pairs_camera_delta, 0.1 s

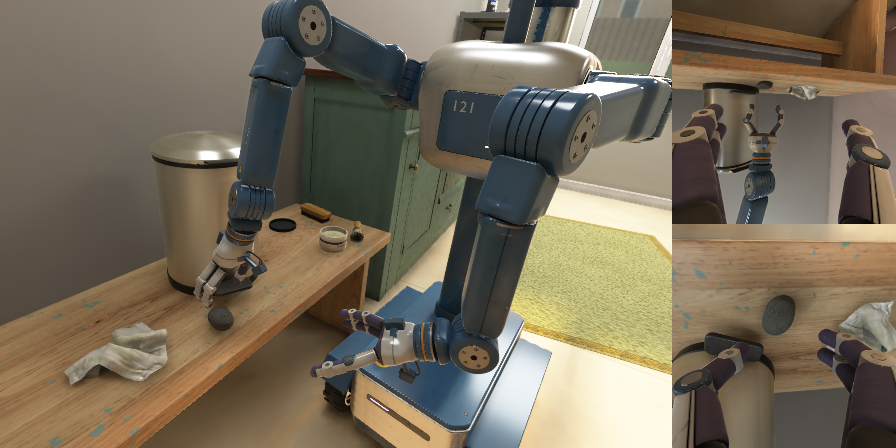R -249 142 786, -39 79 47, -48 26 -83, 76, tips 0 -47 146, 12 46 147, -12 46 147. L 0 212 646, -91 13 40, -34 34 -88, 126, tips 0 75 145, 12 -74 147, -12 -74 147. Camera 567, 7 -91 -41

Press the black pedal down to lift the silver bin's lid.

R: position x=+1 y=+4 z=+2 rotation rx=+0.5 ry=-0.4 rz=-0.2 grip=+1 thumb thumb_x=+0 thumb_y=+0 thumb_z=+0 middle middle_x=+0 middle_y=+0 middle_z=+0 | L: position x=-2 y=+3 z=+5 rotation rx=+1.6 ry=-0.8 rz=-0.4
